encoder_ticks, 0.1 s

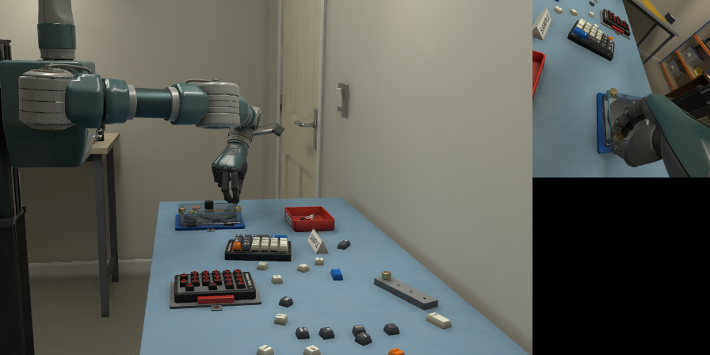R joints 87 -17 -101 59 -77 116 17, 442 154 904, 1 0 -100, -50 -87 0, 7, tips 14 36 124, 24 56 125, 6 60 125, -10 41 57, -22 40 52. Torso joints 674. Base. Camera 297 -1285 1246, 15 97 -20, 99 -15 1
3039,1857,901,2717,1168,3364,2244,7,14,36,124,24,56,125,6,60,125,-10,41,57,-22,40,52,674,0,0,2048

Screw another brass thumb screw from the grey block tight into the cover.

3031,1860,912,2699,1191,3362,2299,0,19,51,120,22,49,123,5,50,121,-10,42,56,-21,41,51,674,0,0,2048
